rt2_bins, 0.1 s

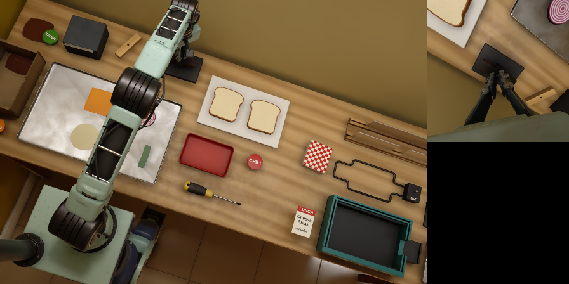R 657 -64 85, 0 0 -100, -74 67 0, 9. Base. Camera 42 -223 1327, 27 -3 -96, 29 -95 11

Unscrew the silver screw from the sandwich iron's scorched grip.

0 128 128 128 128 128 170 255 128 128 128
